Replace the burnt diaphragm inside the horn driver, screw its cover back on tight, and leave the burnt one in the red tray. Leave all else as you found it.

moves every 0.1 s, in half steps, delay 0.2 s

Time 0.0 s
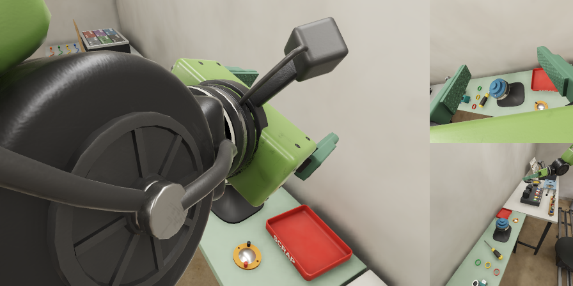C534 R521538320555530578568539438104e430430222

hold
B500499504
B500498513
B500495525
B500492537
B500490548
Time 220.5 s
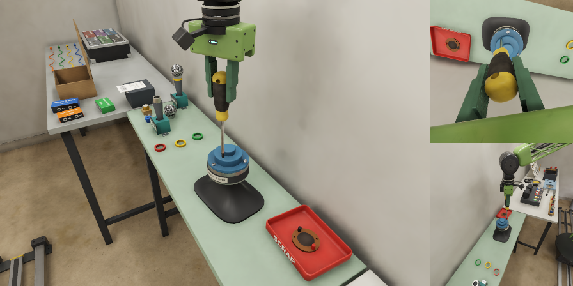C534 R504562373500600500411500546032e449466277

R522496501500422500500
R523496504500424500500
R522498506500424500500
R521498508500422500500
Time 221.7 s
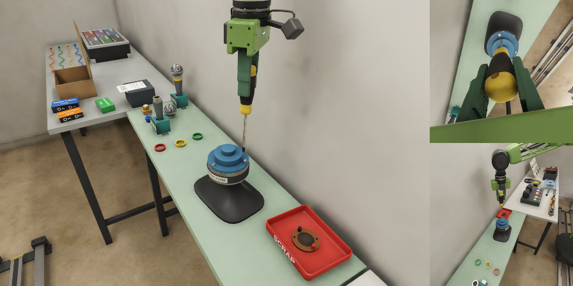C534 R516560377500600499475499403032e456473281

R500498500500494500500
hold
hold
R501504498
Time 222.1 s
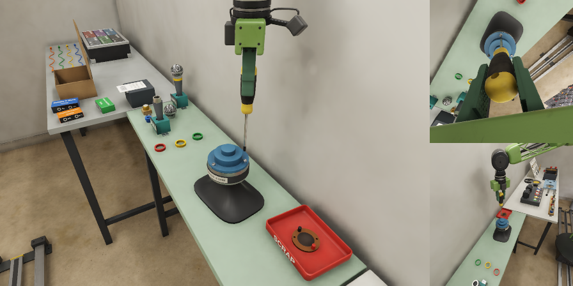C534 R516560377500600500487500401032e456473281

R503514499502500501500
R504520500502498501500
R503522499
R500518500
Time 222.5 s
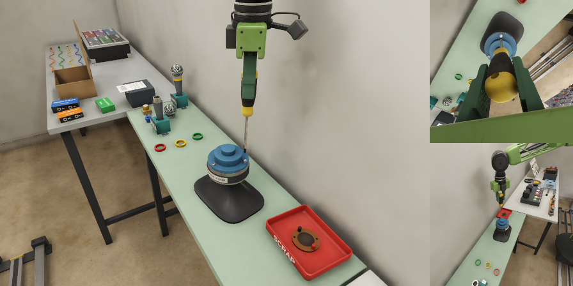C534 R517563377500600500487500401032e457474281

R502514501
R500508500
R500504500
hold
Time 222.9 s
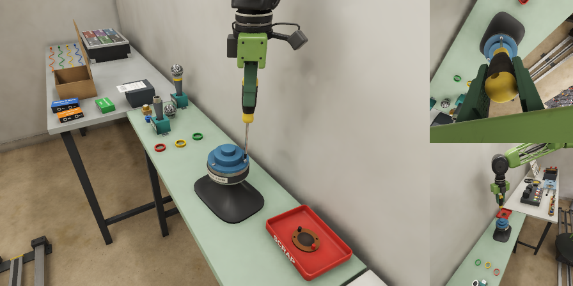C534 R517566377500600500487500401032e458474282

hold
R500508500
R500516500500504500500
R500512500499534502500
R498508499499566502500
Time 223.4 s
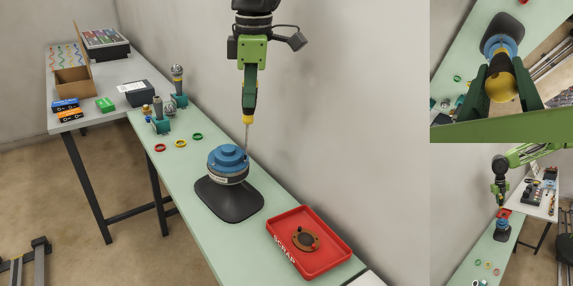C534 R517567377500600501487500401032e458475282

R497508501499578502500
R497508501499580502500
R499508502499582502500
R499508502499582502500
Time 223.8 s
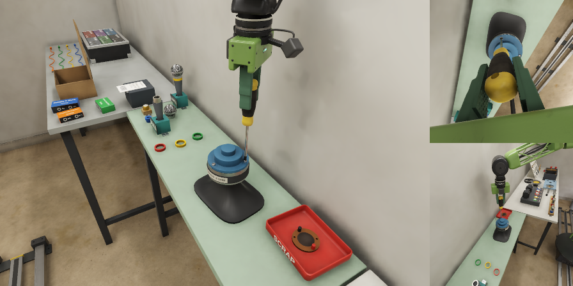C534 R517567377500600500443500418032e458475282

R499508502499582502500
R499508502502582501500
R497508501502580501500
R499508502500580500500
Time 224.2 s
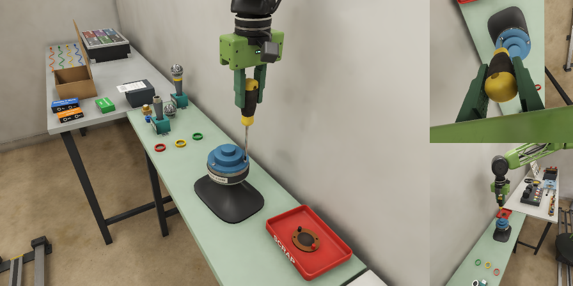C534 R517567377500600500406500466032e458475282

R498508503499582502500
R501508503501582503500
R499508502502582501500
R499508502502582501500
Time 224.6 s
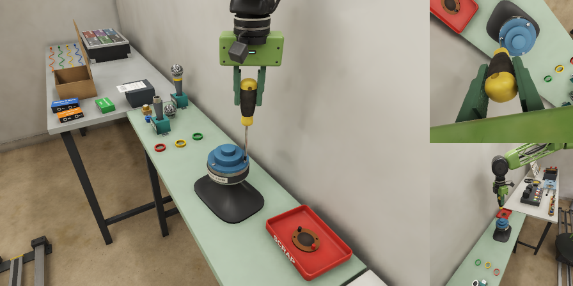C534 R517567377500600500404500526032e458475283

R501508503500582500500
R501508503502582501500
R501508503502582501500
R501508503500580500500
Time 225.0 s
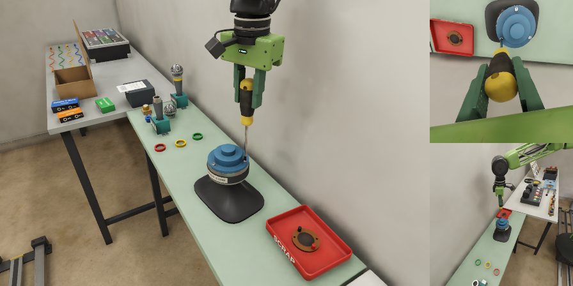C534 R517567378499600500437500577032e458475283

R501508503500580500500
R501508503501582498500
R502508501502582501500
R503508502502582501500
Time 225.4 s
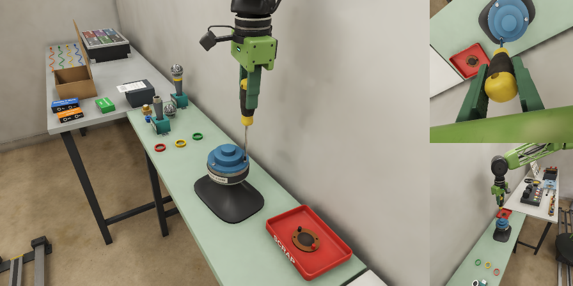C534 R516567378500600500493500600032e458475283

R502508501500582500500
R501508503498582499500
R502508501501582498500
R502508501500582500500
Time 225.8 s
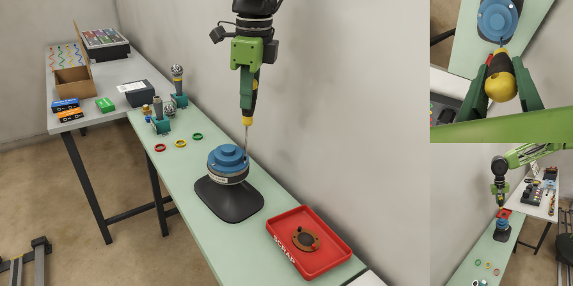C534 R517567378499600500552501585032e458476283

R502508501500580500500
R502508501500580500500
R503508499501582498500
R502508501500576500500
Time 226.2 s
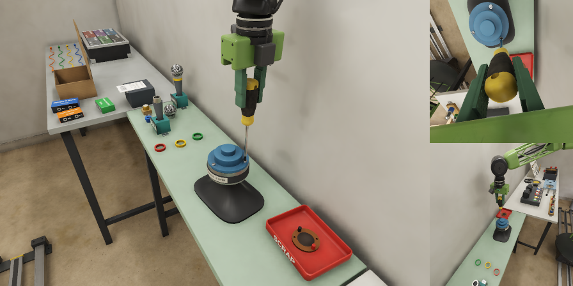C534 R517567378499600500592501540032e458475283

R502508501498548499500
hold
hold
hold
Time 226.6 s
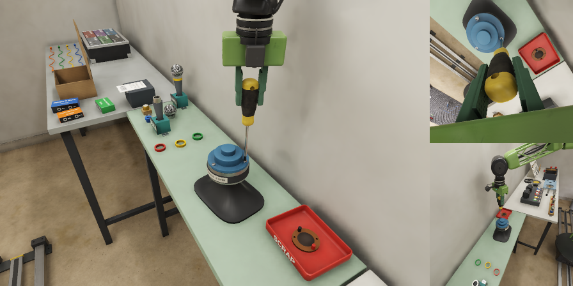C534 R517567378499600500600501497032e458476283

R500498500
R500490500501496498500
R498488499501468498500
R498492499500436500500
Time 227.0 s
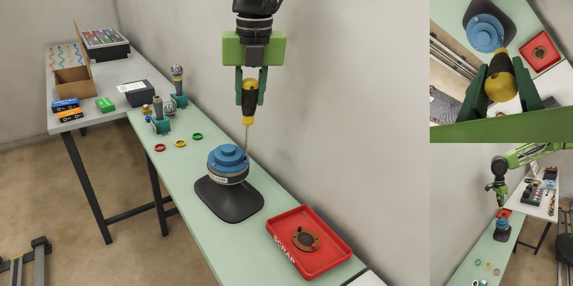C534 R517567378499600500600501498032e458475283

R500500500500424500500
R500500500500422500500
R500498500500422500500
R499500502500422500500
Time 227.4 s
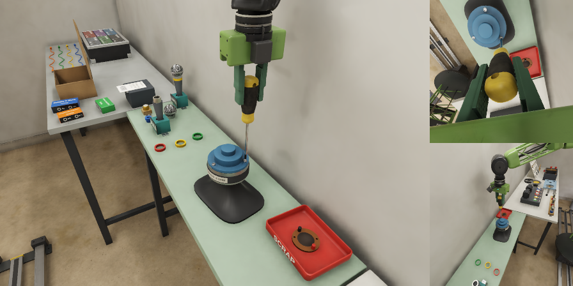C534 R517566378500600500587500549032e458475282

R500500500500422500500
R498500499502422501500
R500500500502422501500
R500500500500422500500
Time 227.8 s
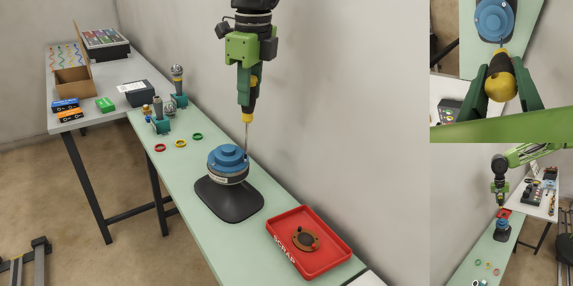C534 R517566378499600500544500590032e458475282

R498500499500420500500
R498500499500420500500
R500498500501422498500
R500500500501422498500
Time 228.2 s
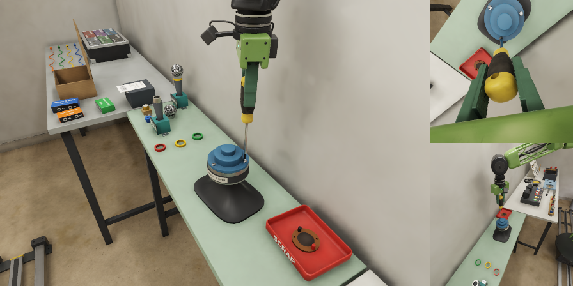C534 R517566378499600500484500599032e458475282

R498500499500422500500
R498500499500422500500
R500500500500422500500
R501498498500422500500
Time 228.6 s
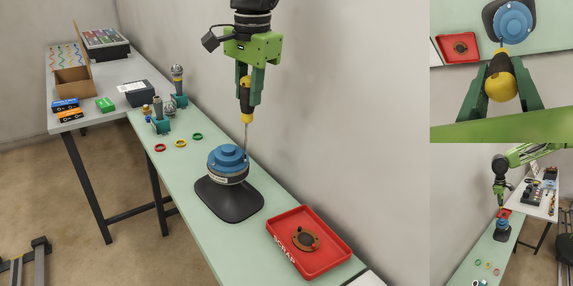C534 R516566378500600500431500573032e457474282

R501500498500422500500
R501500498500422500500
R500500500500420500500
R500500500500420500500
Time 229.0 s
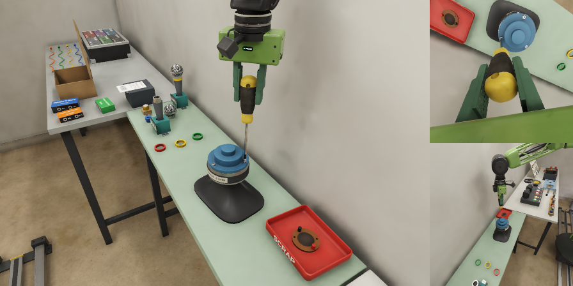C534 R517566377500600500402500521032e457474282

R500498500502422501500
R501498498502422501500
R501500498501422498500
R500500500501422498500
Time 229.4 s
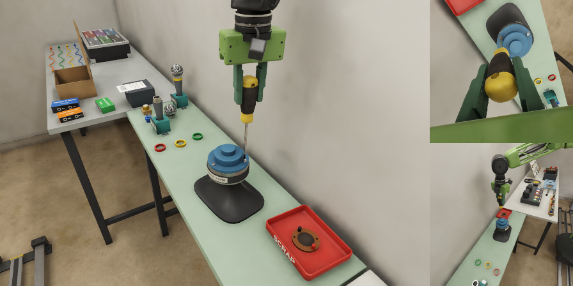C534 R517566377499600500408499461032e458474282

R500500500500422500500
R502500501500422500500
R502500501500422500500
R500498500500420500500
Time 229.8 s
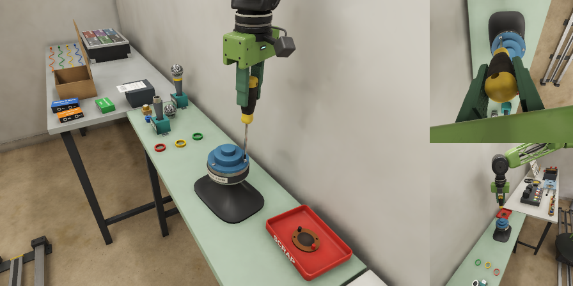C534 R517566377499600500446500416032e458474282

R500500500500422500500
R500508500500448500500
R500518500500484500500
R500516500500524500500
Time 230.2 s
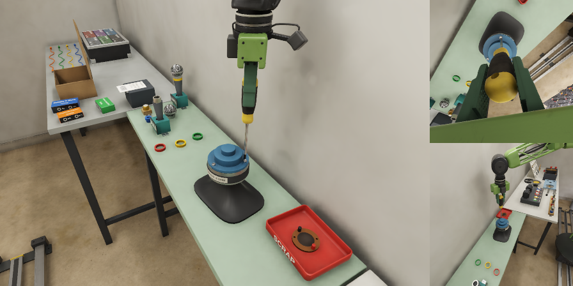C534 R517567377499600500495500400032e458475282

R498508499500558500500
R500508500499576502500
R500508500499580502500
R500508500499582502500
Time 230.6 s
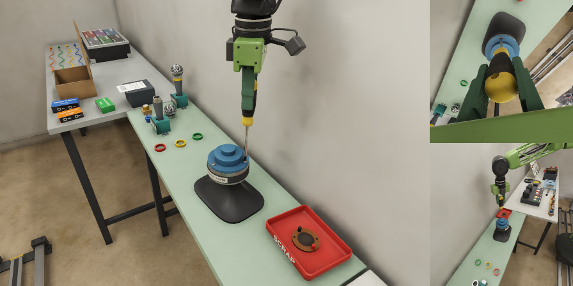C534 R517568377500600501461500408032e458475282

R497508501500582500500
R497508501500580500500
R499508502499580502500
R500508500499580502500
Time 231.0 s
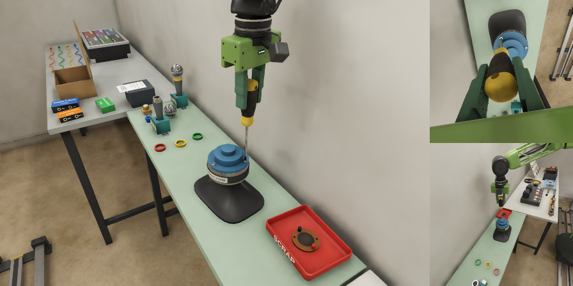C534 R517568377500600501416501446032e457474282

R500508500499582502500
R497508501500582500500
R499508502499580502500
R499508502499580502500
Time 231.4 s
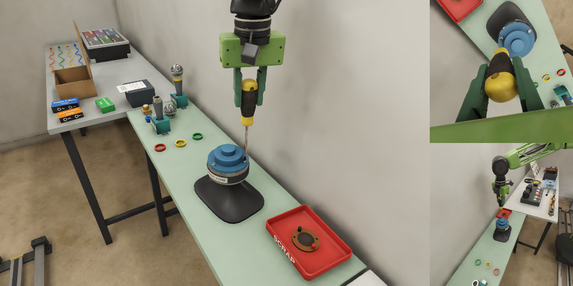C534 R517568377500600500400500504032e457475282

R499508502499582502500
R499508502500582500500
R500508500500580500500
R502508501501580503500
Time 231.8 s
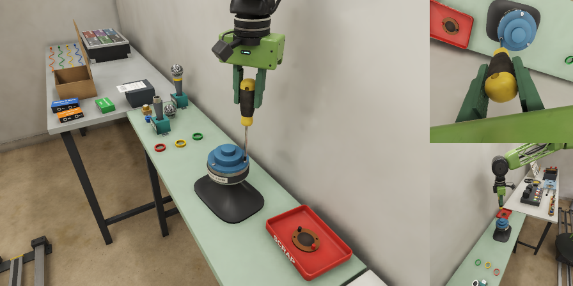C534 R516568377500600500420500560032e457475283

R502508501501580503500
R499508502500580500500
R499508502498582499500
R501508503500582500500
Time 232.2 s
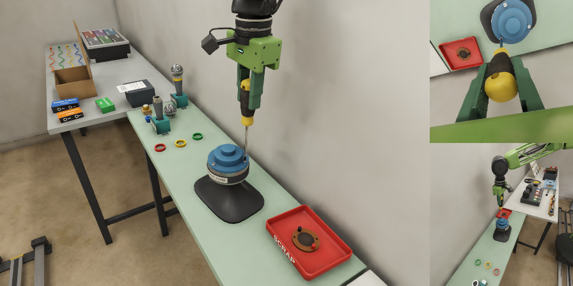C534 R517568377500600500468500595032e458475283

R502508501501580503500
R500508500500580500500
R500508500500582500500
R502508501500582500500
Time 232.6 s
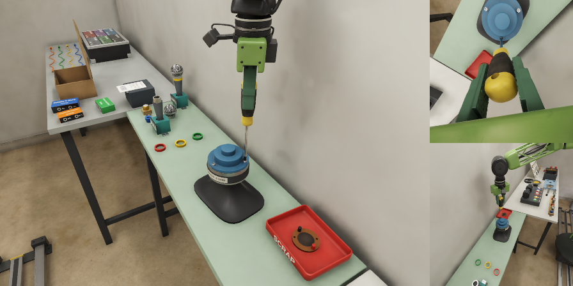C534 R517568378499600500527500596032e458475283

R502508501499580502500
R502506501500580500500
R500508500500580500500
R502506501500580500500
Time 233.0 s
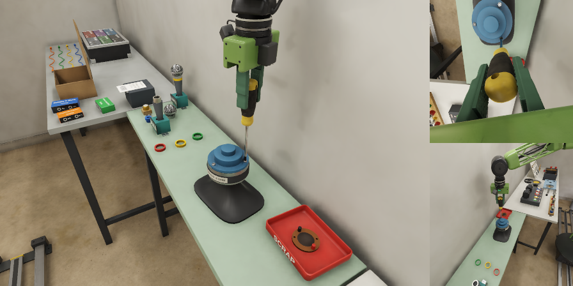C534 R517568378500600500577500564032e458475283

R502506501499582502500
R500506500500582500500
R500506500500560500500
R500506500500526500500
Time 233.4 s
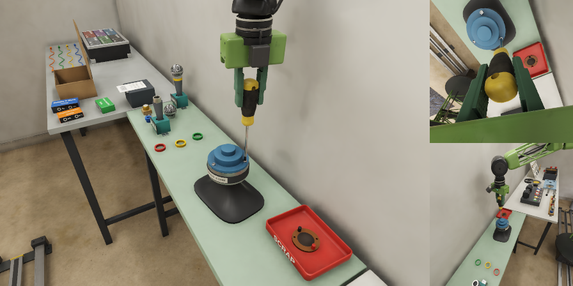C534 R517568378499600501600501508032e458475283

hold
R500506500500502500500
hold
R500500500
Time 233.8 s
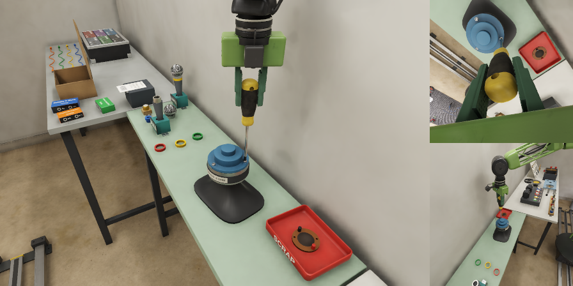C534 R517568378499600501600501497032e458475283

R500492500
R500488500500480500500
R500492500500448500500
R500498500500428500500
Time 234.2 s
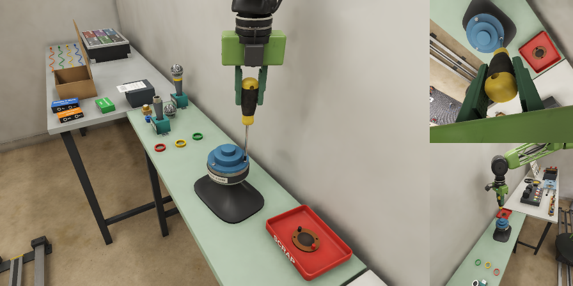C534 R517566378499600500600501503032e458475282

R499500502500422500500
R499498502500422500500
R500500500500422500500
R500500500502422501500
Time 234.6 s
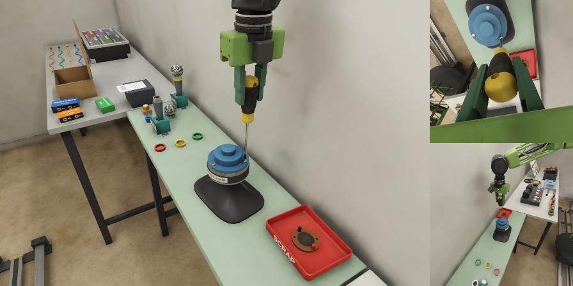C534 R517566378499600500582500557032e458475283

R498500499502422501500
R498500499501422498500
R500500500501420498500
R500498500500420500500
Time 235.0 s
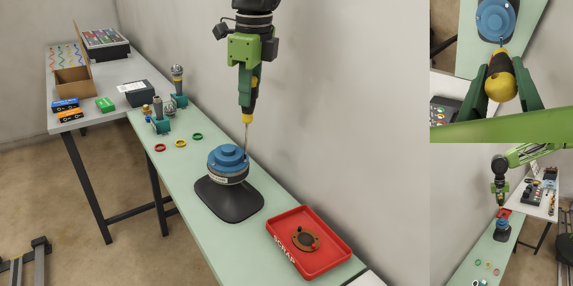C534 R517566378499600501536500593032e458475282

R500500500500422500500
R498500499500422500500
R498500499500422500500
R500500500500422500500
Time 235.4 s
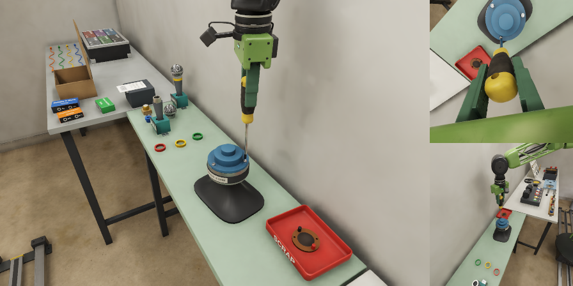C534 R517566378499600500476499597032e458475282

R500498500500422500500
R500498500500422500500
R498500499500422500500
R499500497500422500500
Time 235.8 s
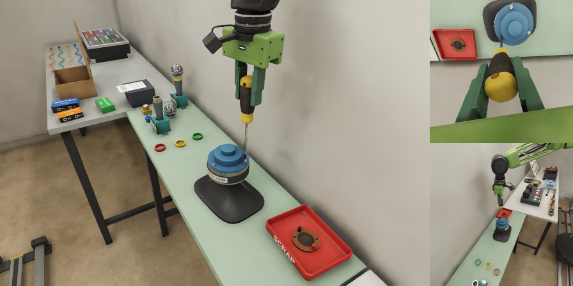C534 R517566378499600500425499566032e458475282

R501500498502420501500
R501500498502420501500
R500500500501422498500
R500498500501422498500
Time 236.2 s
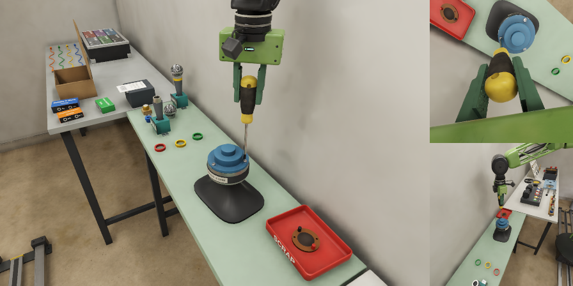C534 R517566377499600500401499511032e458474282

R500500500500422500500
R501500498500422500500
R500500500500422500500
R501498498500422500500
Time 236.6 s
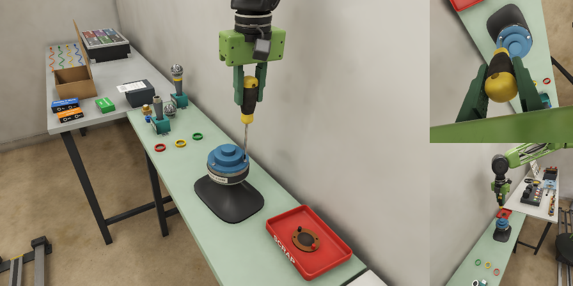C534 R517566377499600500412499453032e458474282

R502500501500422500500
R502500501503422499500
R500500500503420499500
R501498498500420500500
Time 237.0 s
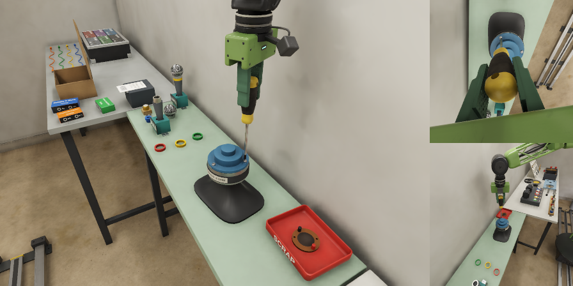C534 R517566377499600501453500412032e458474282

R500504500500436500500
R500516500500468500500
R500516500500508500500
R500510500500548500500
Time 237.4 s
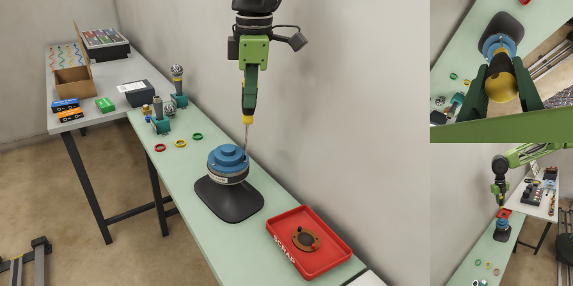C534 R517567377499600501496501400032e458475282

R500508500499572502500
R499508502499578502500
R497508501497580501500
R497508501498580499500
